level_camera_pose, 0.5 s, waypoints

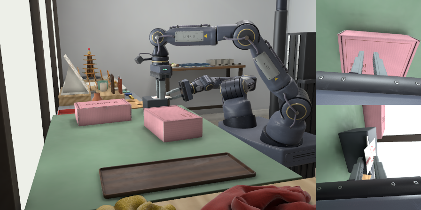R 56 298 1618, -93 26 -25, -25 -97 -6, 22. L 7 214 1175, 0 100 0, -33 0 94, 20. Base. Camera 377, 0 21 98, 100 2 0
R514575654407526475475403494022 L502554544500600500467500594020 B500500500

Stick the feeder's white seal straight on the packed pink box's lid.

R514574654407526475475403494000 L502553544
